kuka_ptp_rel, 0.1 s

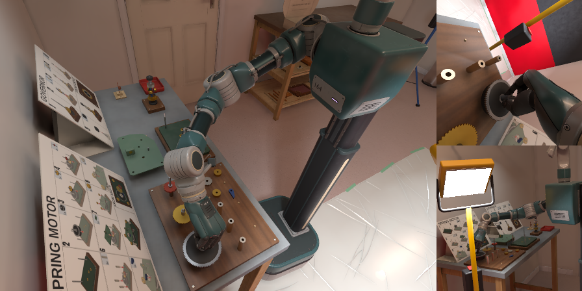R joints 65 0 -75 59 91 -61 -81, 558 223 63, 28 17 -94, -53 85 -1, 1, tips 15 34 124, 16 57 125, 6 45 63, -10 41 57, -22 40 52. Torso joints 769. Base. Camera 658 471 671, -30 -65 -70, -93 36 7

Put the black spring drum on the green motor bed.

PTP_REL {A1 1.09, A2 1.77, A3 0.69, A4 3.18, A5 0.09, A6 -1.31, A7 2.06}
GRIP(0.0)
SET_thumb({thumb_x 0.0, thumb_y 2.0, thumb_z -2.0})
SET_index({index_x 0.8, index_y -2.1, index_z -2.0})
